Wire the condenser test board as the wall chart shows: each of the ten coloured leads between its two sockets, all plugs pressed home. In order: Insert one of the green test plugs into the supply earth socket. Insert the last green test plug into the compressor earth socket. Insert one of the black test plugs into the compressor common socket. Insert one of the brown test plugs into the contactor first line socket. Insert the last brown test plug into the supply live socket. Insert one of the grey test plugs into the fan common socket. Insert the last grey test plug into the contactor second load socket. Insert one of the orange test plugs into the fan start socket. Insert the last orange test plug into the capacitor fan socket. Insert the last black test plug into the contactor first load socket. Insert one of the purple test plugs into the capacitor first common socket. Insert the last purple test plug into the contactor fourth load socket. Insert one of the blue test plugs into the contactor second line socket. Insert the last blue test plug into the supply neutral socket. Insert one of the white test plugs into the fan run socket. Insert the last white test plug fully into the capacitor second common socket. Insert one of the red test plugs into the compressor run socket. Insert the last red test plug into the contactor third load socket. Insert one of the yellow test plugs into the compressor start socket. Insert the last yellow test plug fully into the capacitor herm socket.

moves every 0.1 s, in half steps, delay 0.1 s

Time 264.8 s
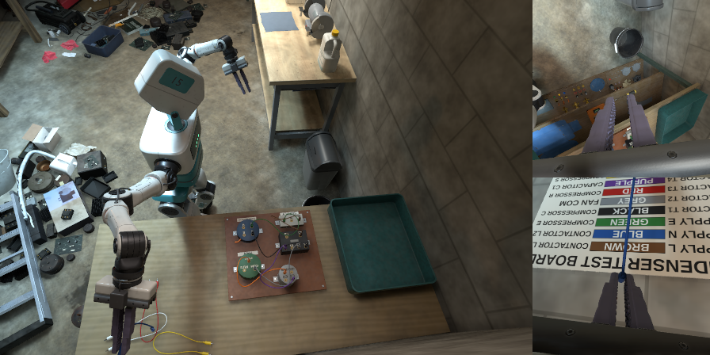C559 R441708248494559419600500493011e405714347 L491775554545582464589459518020e401760599

B532502563
B529502557
B523501546
R496500498 B516501531
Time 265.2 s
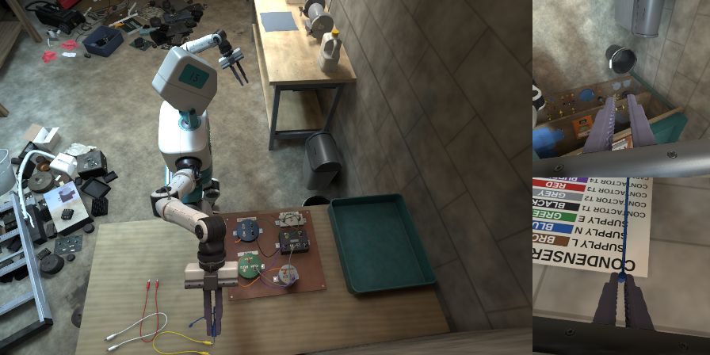C559 R487707259507559419600501509011e432713350 L487775568550582471585459532020e392760599

R493500497 B507500514
R491500496 L499500497 B506500501
B515500495
B530500493
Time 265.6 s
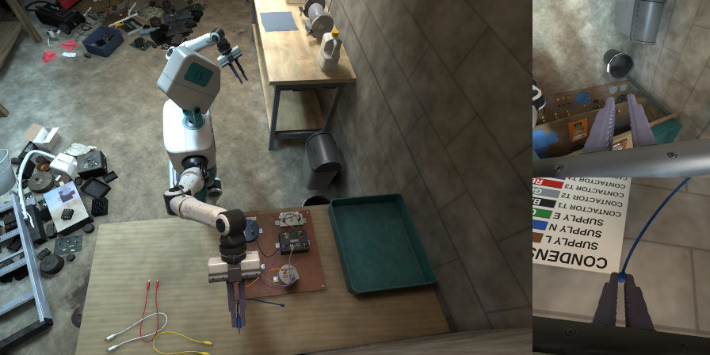C559 R497707262510559420599499512011e444714353 L488774571551582473584459535020e392760599

B543500492
B553499491
B558499489
B560499488
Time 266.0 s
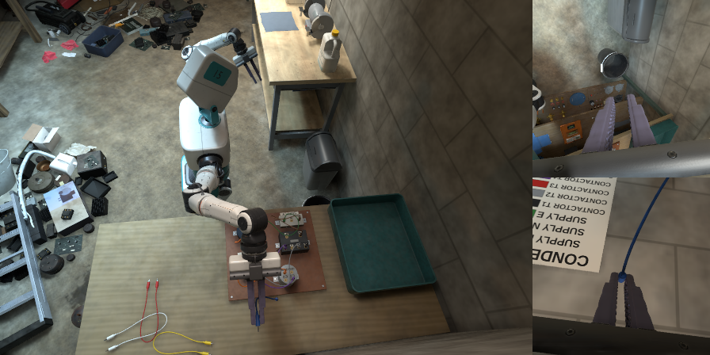C559 R512707264508559419599500510011e457714355 L510775573550582472585459533020e410760602

B559500489
B554500490
B546500491
B536499493
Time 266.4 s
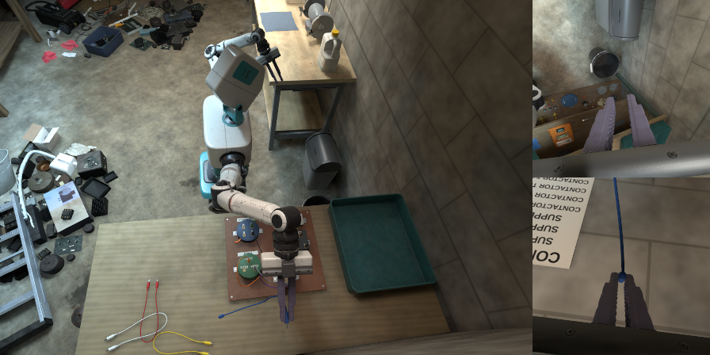C559 R532708266505559419600500506011e483714359 L542775575549582470586460530020e447760608

B524499495
B511500497
hold
hold
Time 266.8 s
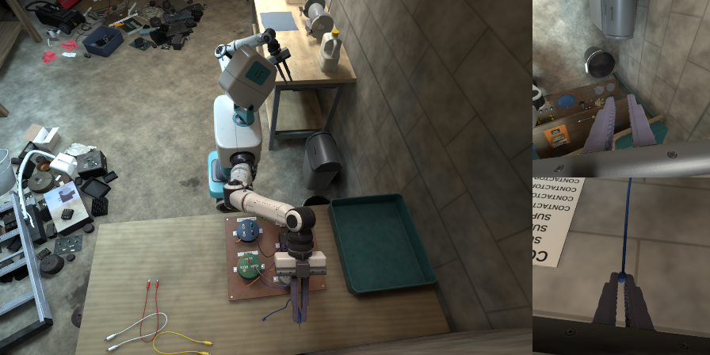C559 R537708266504559419600501505011e489714360 L550775575548582469587460529020e455760609

hold
hold
hold
hold
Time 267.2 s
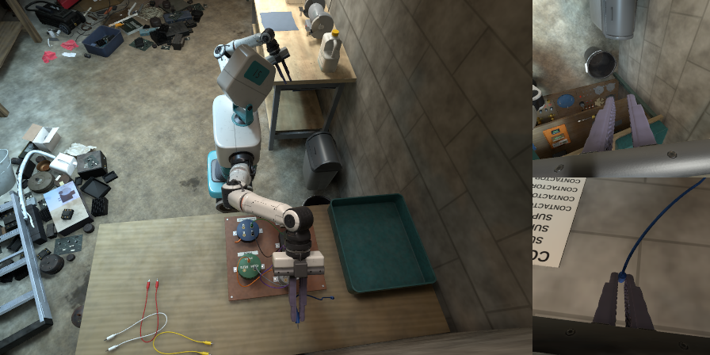C559 R536708266504559419600500505011e488714360 L549775575549582469587459529020e454760609

hold
hold
hold
hold
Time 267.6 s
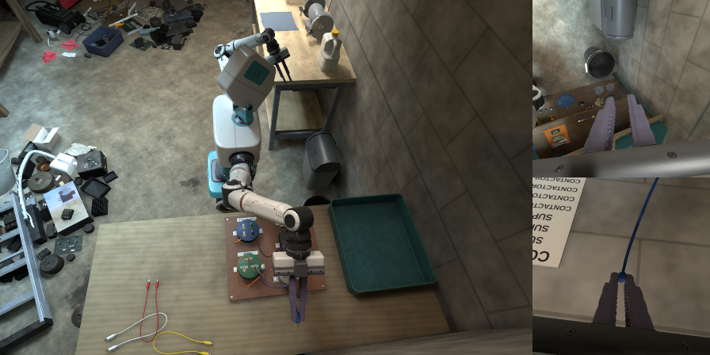C559 R536708266504559419600500505011e489714360 L549775575549582469587459529020e454760609

hold
hold
hold
hold
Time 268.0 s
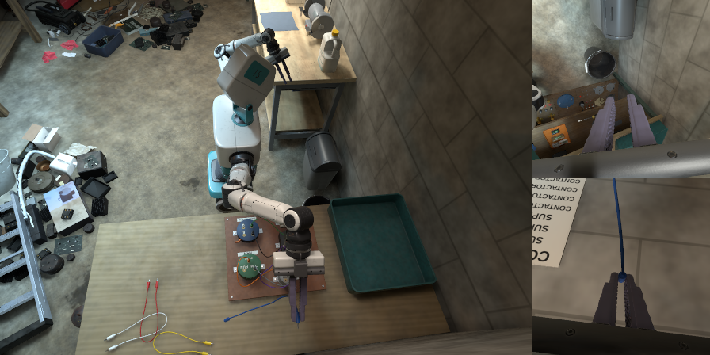C559 R536708266504559419600500505011e489714360 L549775575549582469587459529020e454760609

hold
hold
hold
hold
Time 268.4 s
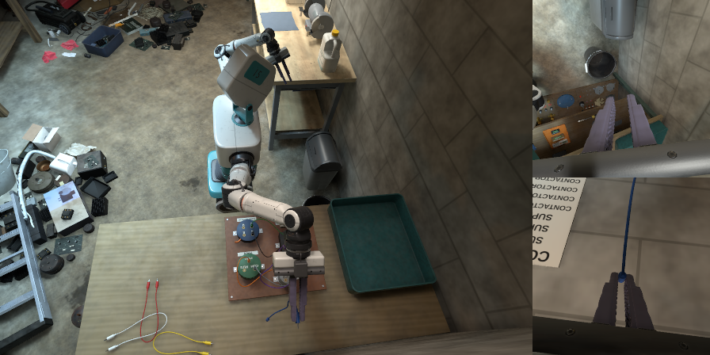C559 R536708266504559419600500505011e489714360 L549775575549582469587459529020e454760609

hold
hold
hold
hold
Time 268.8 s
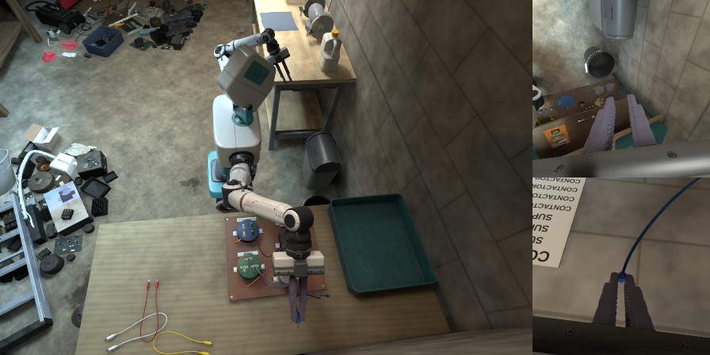C559 R536708266504559419600500505011e489714360 L549775575549582469587459529020e454760609

hold
hold
hold
hold
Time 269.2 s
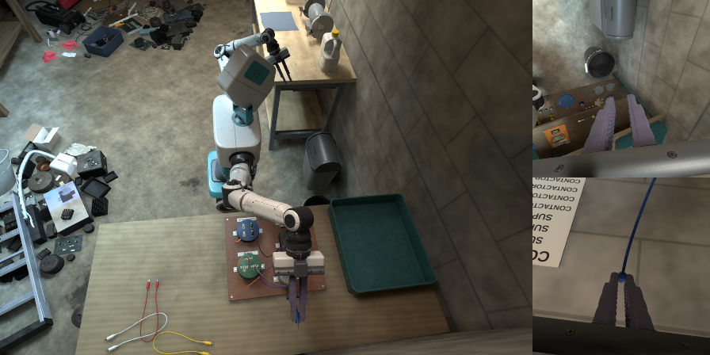C559 R536708266504559419600500505011e489714360 L549775575549582469587459529020e454760609

hold
hold
hold
hold
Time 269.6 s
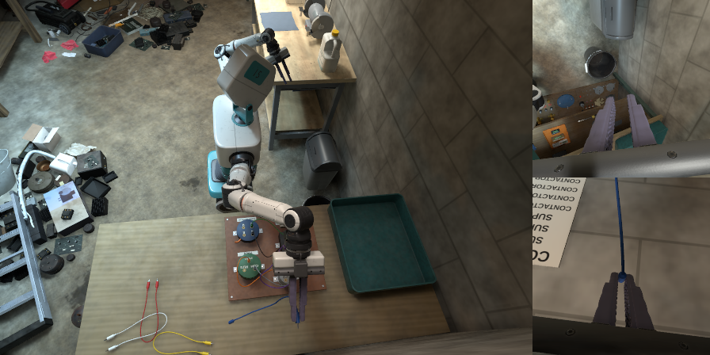C559 R536708266504559419600500505011e489714360 L549775575549582469587459529020e454760609

hold
hold
hold
hold
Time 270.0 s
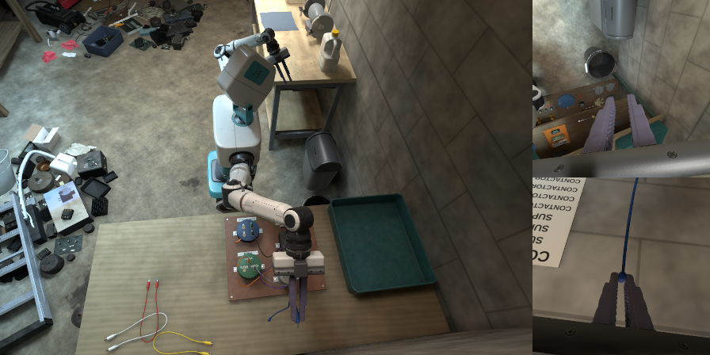C559 R536708266504559419600500505011e489714360 L549775575549582469587459529020e454760609

hold
hold
hold
hold
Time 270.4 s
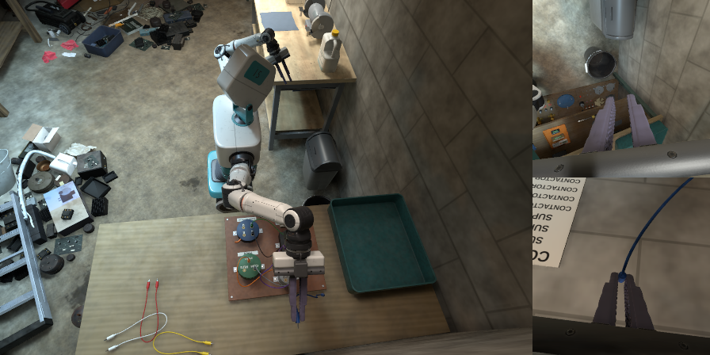C559 R536708266504559419600500505011e489714360 L549775575549582469587459529020e454760609

hold
hold
hold
hold
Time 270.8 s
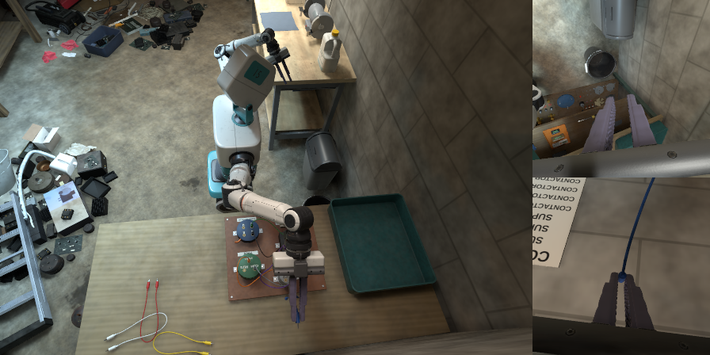C559 R536708266504559419600500505011e489714360 L549775575549582469587459529020e454760609

hold
hold
hold
hold
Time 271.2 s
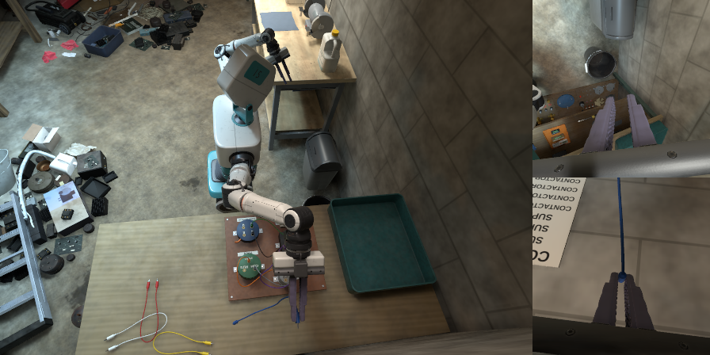C559 R536708266504559419600500505011e489714360 L549775575549582469587459529020e454760609

hold
hold
hold
hold
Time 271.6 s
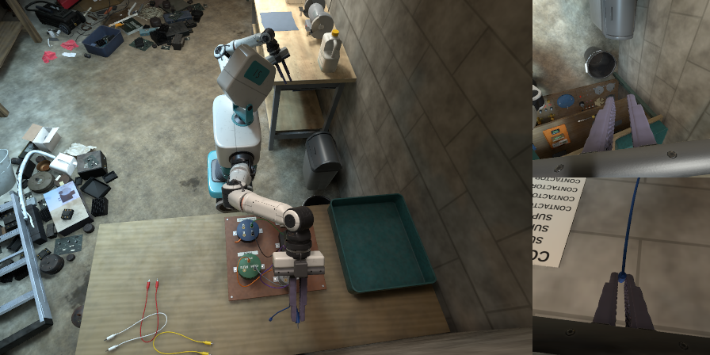C559 R536708266504559419600500505011e489714360 L549775575549582469587459529020e454760609

hold
hold
hold
hold
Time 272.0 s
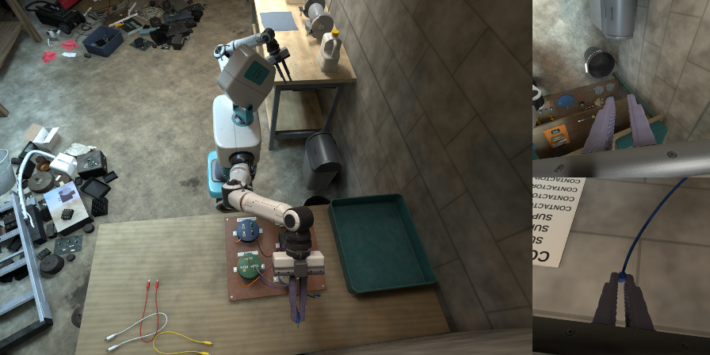C559 R536708266504559419600500505011e489714360 L549775575549582469587459529020e454760609

hold
hold
hold
hold
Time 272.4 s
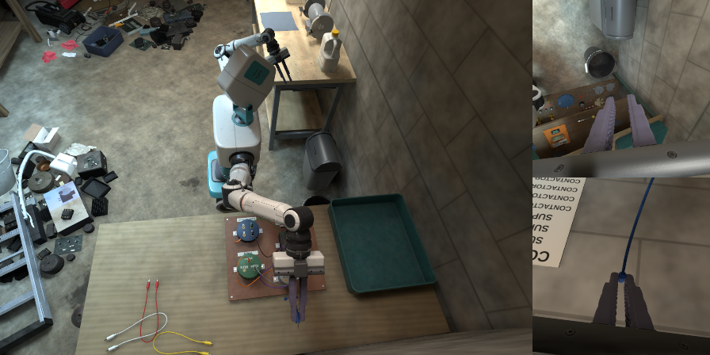C559 R536708266504559419600500505011e489714360 L549775575549582469587459529020e454760609

hold
hold
hold
hold
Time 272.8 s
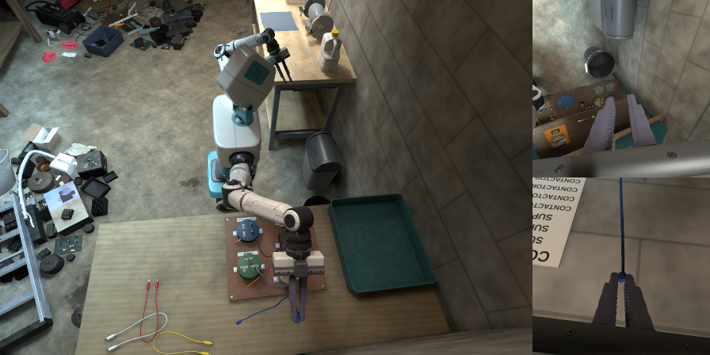C559 R536708266504559419600500505011e489714360 L549775575549582469587459529020e454760609

hold
hold
hold
hold
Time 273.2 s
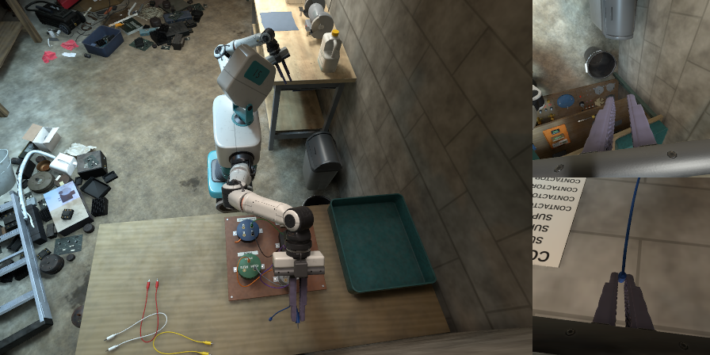C559 R536708266504559419600500505011e489714360 L549775575549582469587459529020e454760609

hold
hold
hold
hold
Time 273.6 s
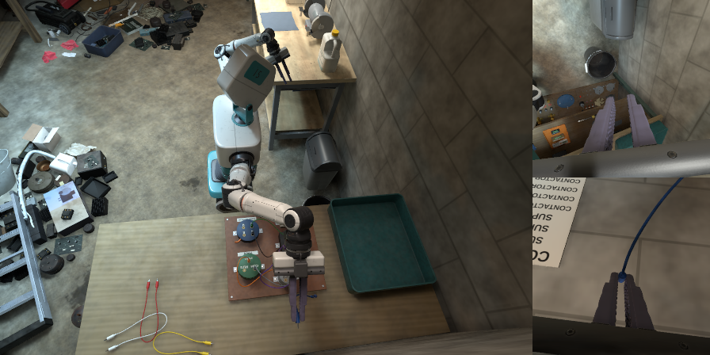C559 R536708266504559419600500505011e489714360 L549775575549582469587459529020e454760609

hold
hold
hold
hold
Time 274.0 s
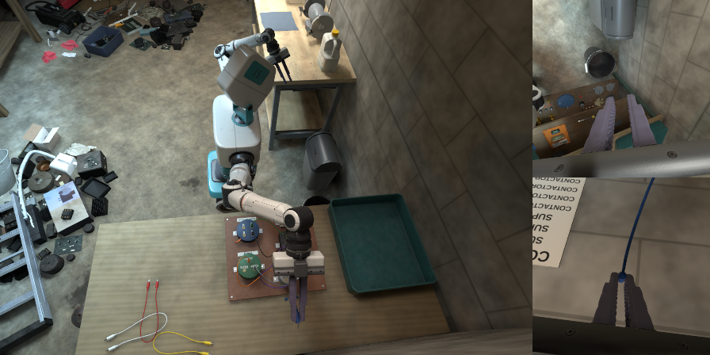C559 R536708266504559419600500505011e489714360 L549775575549582469587459529020e454760609

hold
hold
hold
hold
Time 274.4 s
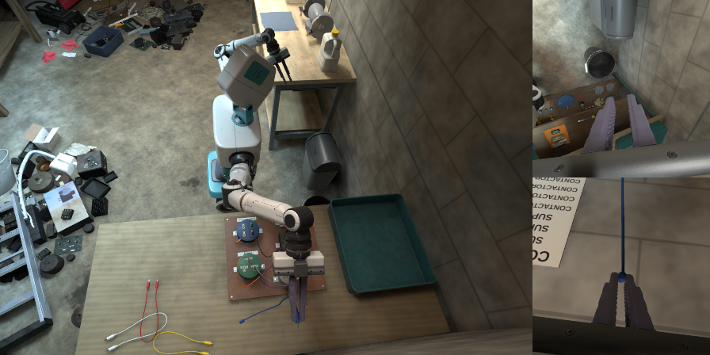C559 R536708266504559419600500505011e489714360 L549775575549582469587459529020e454760609

hold
hold
hold
hold
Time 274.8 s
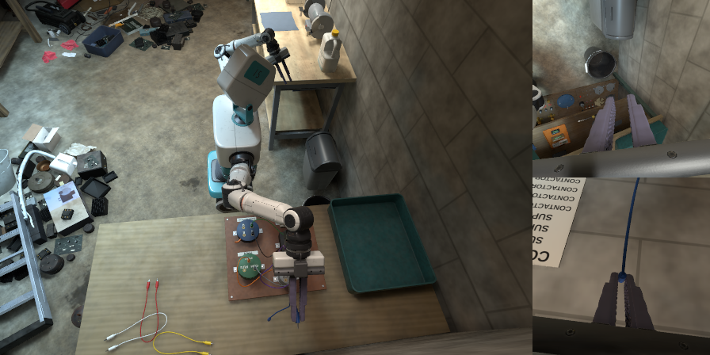C559 R536708266504559419600500505011e489714360 L549775575549582469587459529020e454760609

hold
hold
hold
hold
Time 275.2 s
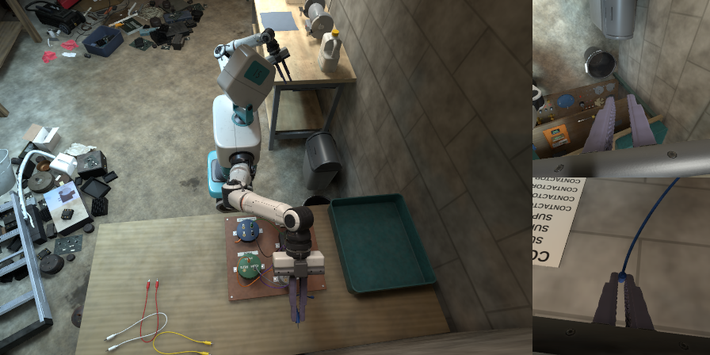C559 R536708266504559419600500505011e489714360 L549775575549582469587459529020e454760609

hold
hold
hold
hold
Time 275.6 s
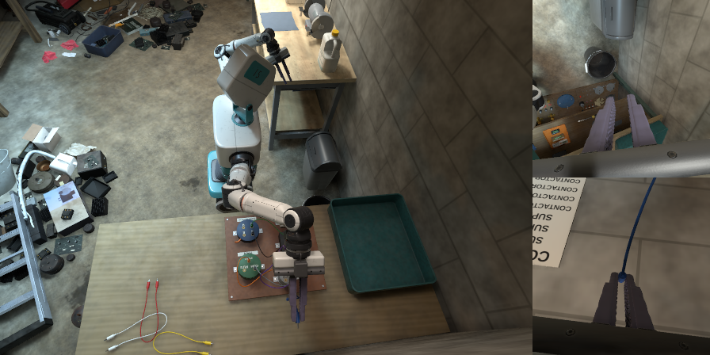C559 R536708266504559419600500505011e489714360 L549775575549582469587459529020e454760609

hold
hold
hold
hold
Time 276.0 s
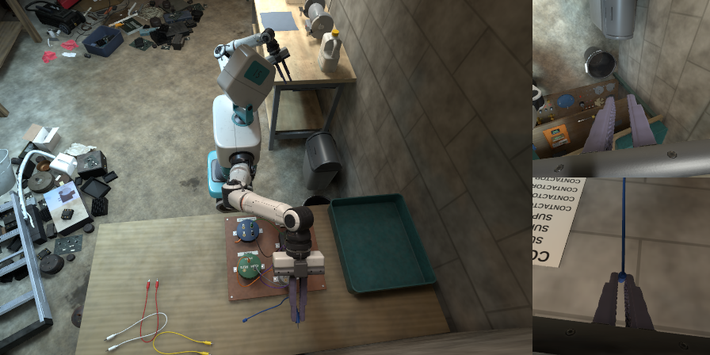C559 R536708266504559419600500505011e489714360 L549775575549582469587459529020e454760609

hold
hold
hold
hold
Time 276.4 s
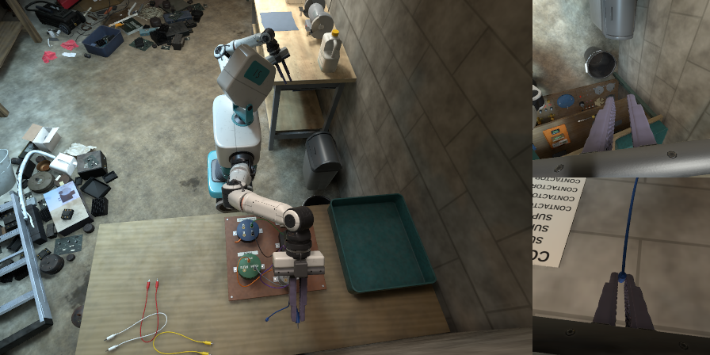C559 R536708266504559419600500505011e489714360 L549775575549582469587459529020e454760609

hold
hold
hold
hold
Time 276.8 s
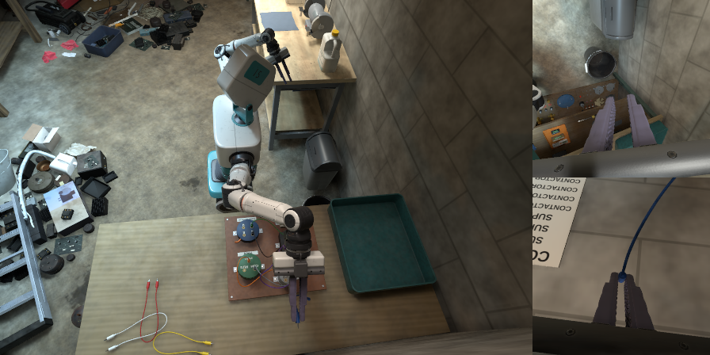C559 R536708266504559419600500505011e489714360 L549775575549582469587459529020e454760609

hold
hold
hold
hold
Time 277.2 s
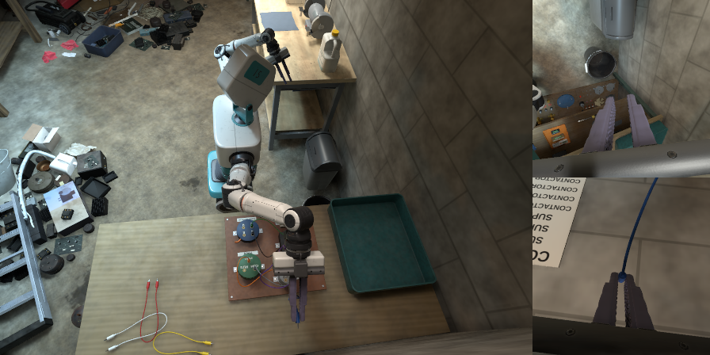C559 R536708266504559419600500505011e489714360 L549775575549582469587459529020e454760609

hold
hold
hold
hold
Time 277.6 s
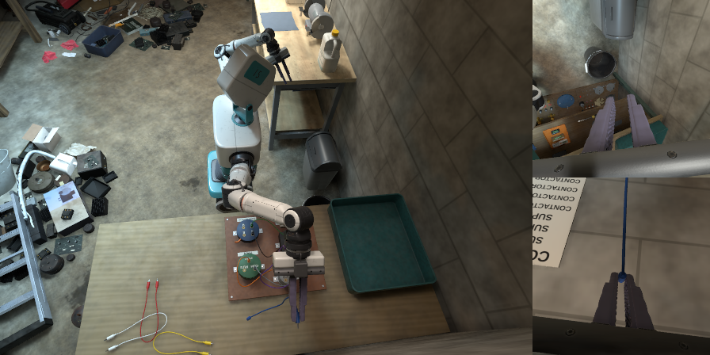C559 R536708266504559419600500505011e489714360 L549775575549582469587459529020e454760609

hold
hold
hold
hold
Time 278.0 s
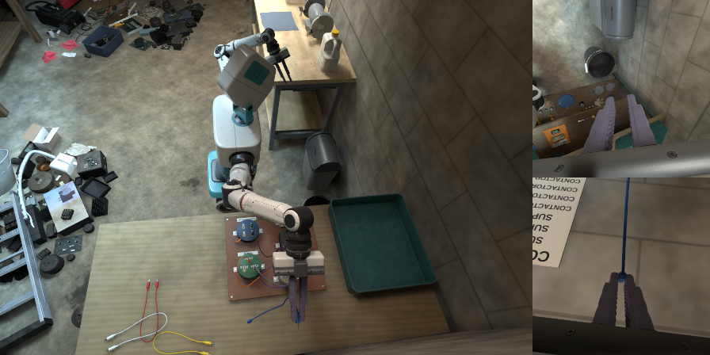C559 R536708266504559419600500505011e489714360 L549775575549582469587459529020e454760609

hold
hold
hold
hold
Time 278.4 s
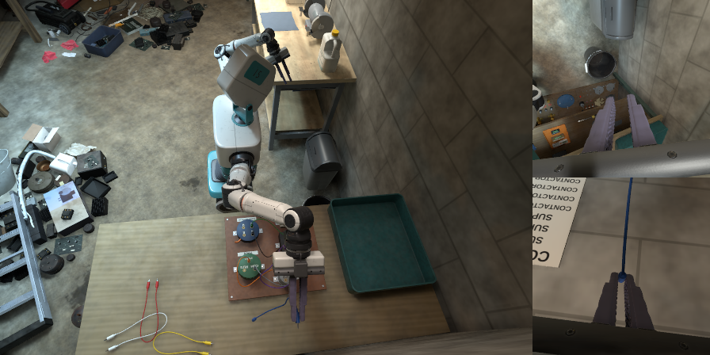C559 R536708266504559419600500505011e489714360 L549775575549582469587459529020e454760609

hold
hold
hold
hold
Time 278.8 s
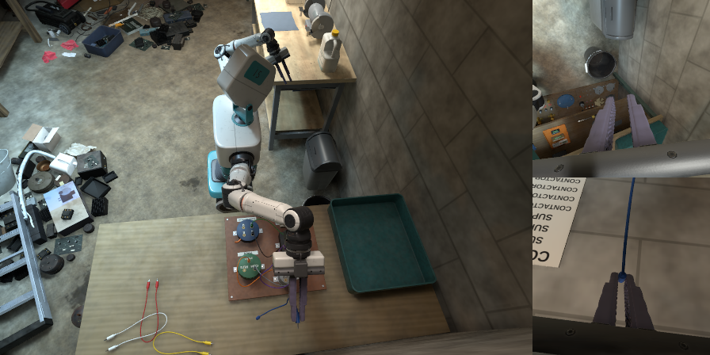C559 R536708266504559419600500505011e489714360 L549775575549582469587459529020e454760609

hold
hold
hold
hold
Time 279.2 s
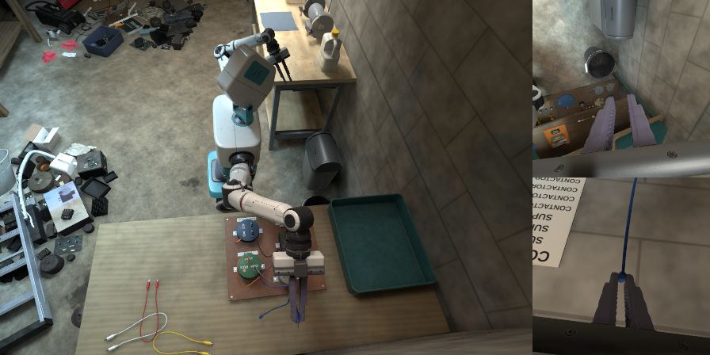C559 R536708266504559419600500505011e489714360 L549775575549582469587459529020e454760609

hold
hold
hold
hold
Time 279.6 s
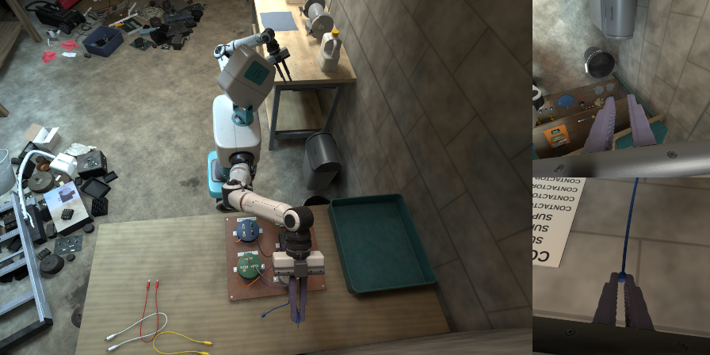C559 R536708266504559419600500505011e489714360 L549775575549582469587459529020e454760609

hold
hold
hold
hold
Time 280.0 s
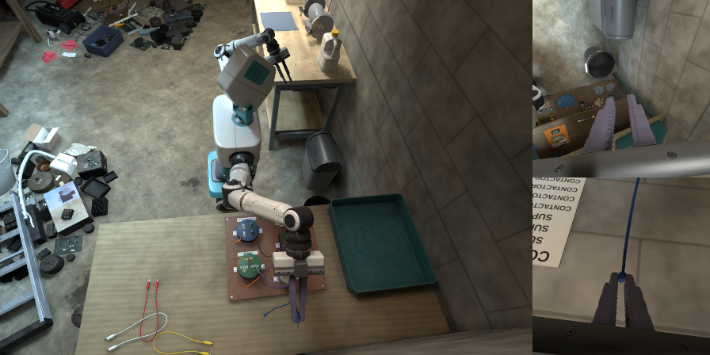C559 R536708266504559419600500505011e489714360 L549775575549582469587459529020e454760609

hold
hold
hold
hold
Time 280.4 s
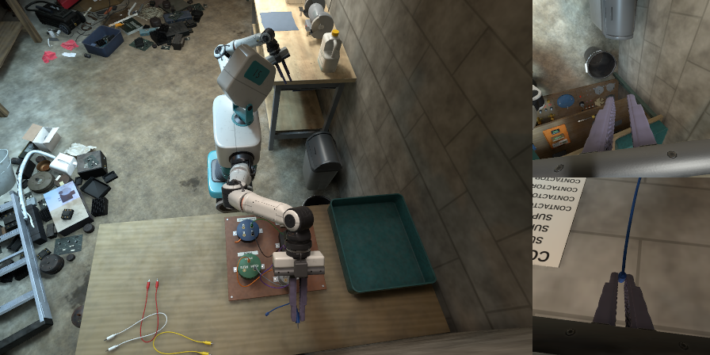C559 R536708266504559419600500505011e489714360 L549775575549582469587459529020e454760609

hold
hold
hold
hold
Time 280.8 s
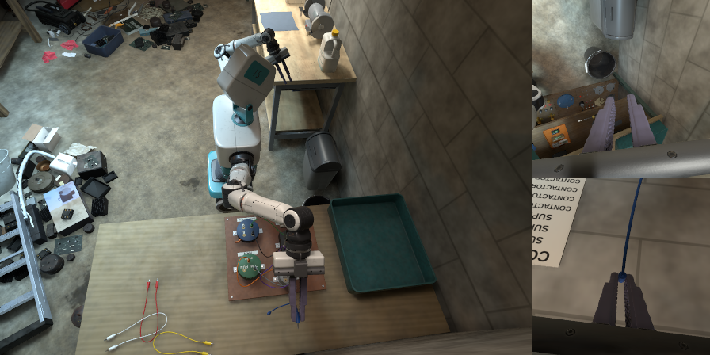C559 R536708266504559419600500505011e489714360 L549775575549582469587459529020e454760609

hold
hold
hold
hold
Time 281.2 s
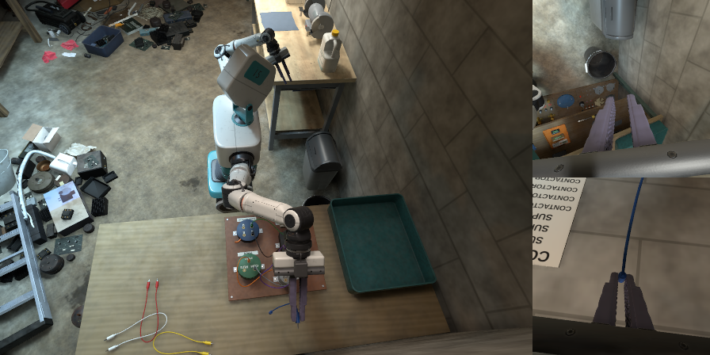C559 R536708266504559419600500505011e489714360 L549775575549582469587459529020e454760609

hold
hold
hold
hold
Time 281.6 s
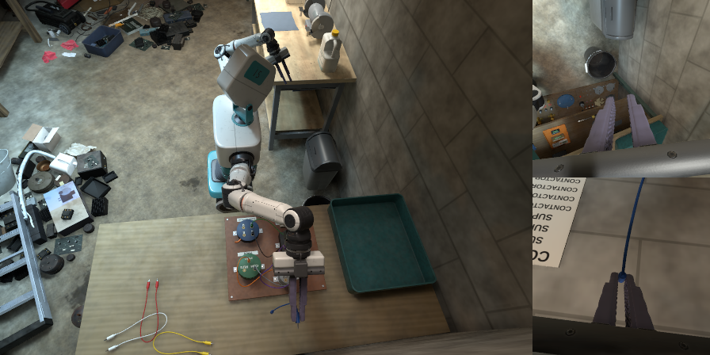C559 R536708266504559419600500505011e489714360 L549775575549582469587459529020e454760609

hold
hold
hold
hold
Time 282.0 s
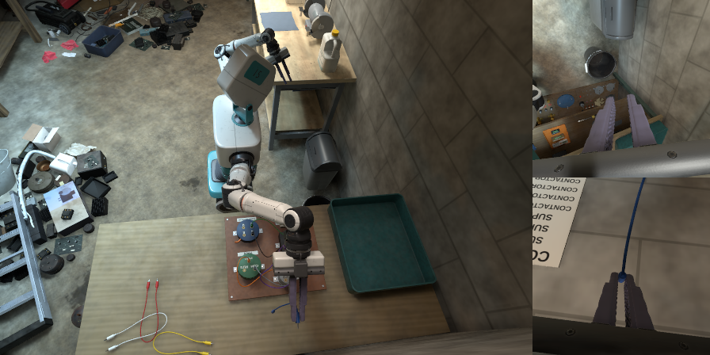C559 R536708266504559419600500505011e489714360 L549775575549582469587459529020e454760609

hold
hold
hold
hold
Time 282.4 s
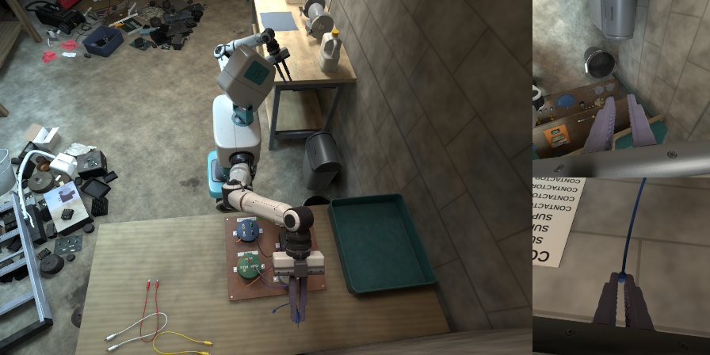C559 R536708266504559419600500505011e489714360 L549775575549582469587459529020e454760609

hold
hold
hold
hold
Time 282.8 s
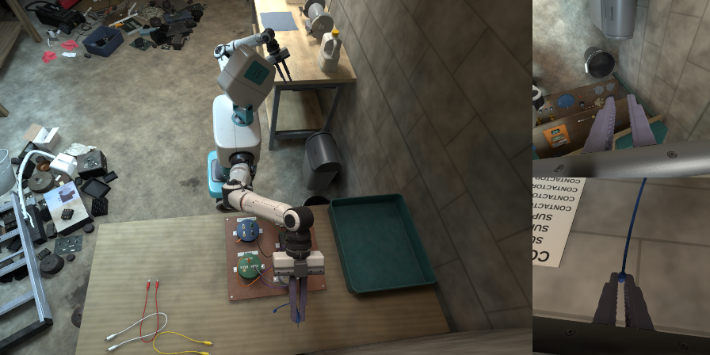C559 R536708266504559419600500505011e489714360 L549775575549582469587459529020e454760609

hold
hold
hold
hold
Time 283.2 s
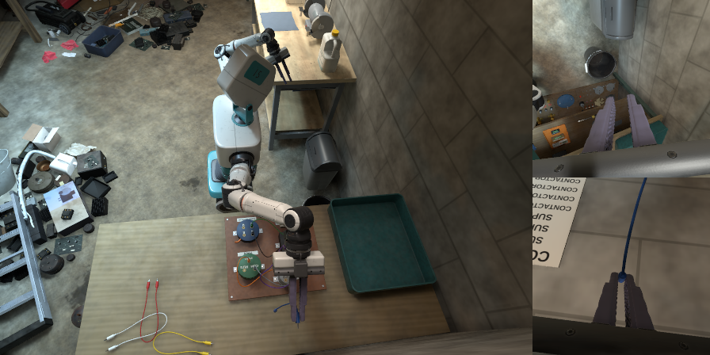C559 R536708266504559419600500505011e489714360 L549775575549582469587459529020e454760609

hold
hold
hold
hold
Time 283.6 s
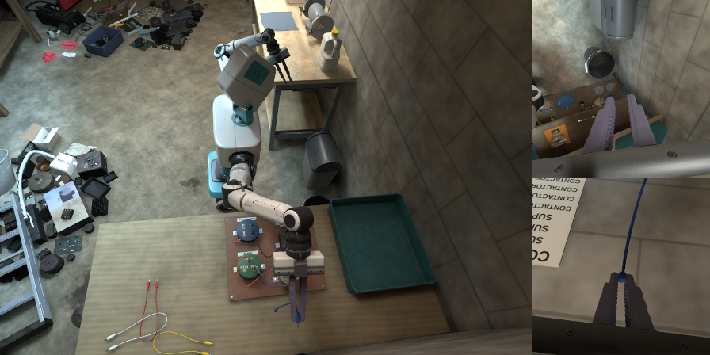C559 R536708266504559419600500505011e489714360 L549775575549582469587459529020e454760609

hold
R524504504499492508500
R552510510499484517500
R580518518500478524500
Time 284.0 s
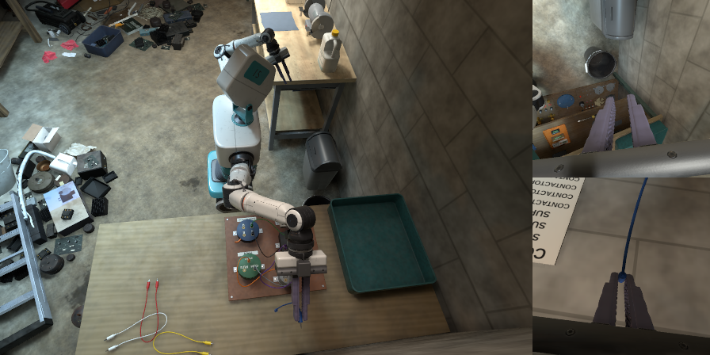C559 R539708266505559419599505509011e489714360 L549775575549582469587459529020e454760609

R598524522500472529500
R602528521499470532500
R602530521499470532500
R600534525501468533500
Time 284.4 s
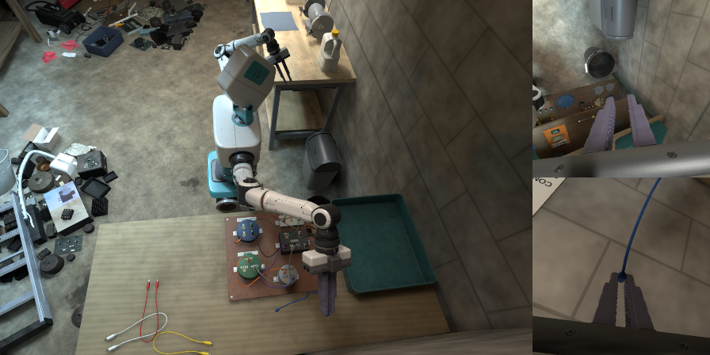C559 R563715272508560420590530532011e505713362 L549775575549582470587459529020e454760609

R595542527501468533500
R590550529501470531500
R585558531503470532500
R579564533502468534500
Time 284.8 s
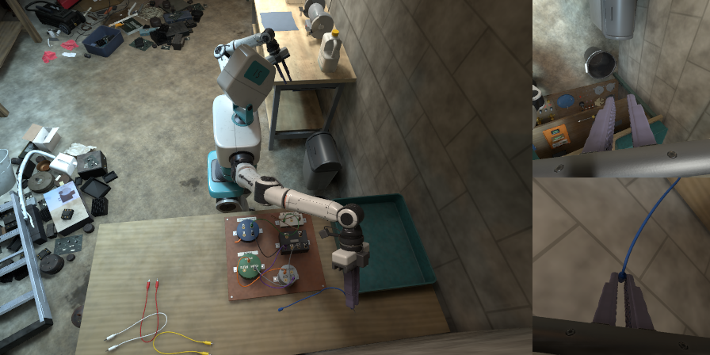C559 R582724277510563423572548549011e516714364 L549775575549582470587459529020e454760609

R577568534501468533500
R577568534503470532500
R574568535503472532500
R565574542503472532500
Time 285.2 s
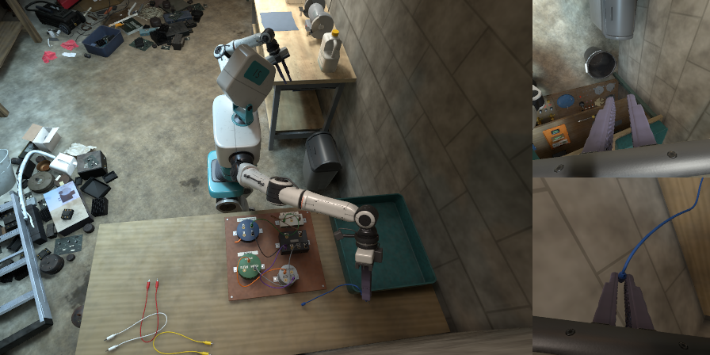C559 R601741286511568427540564565011e530720368 L549775575549582470587459529020e454760609

R550576551503470532500
R517572560506472531500e483498488
R485568568505474528500
R459562572505476528500
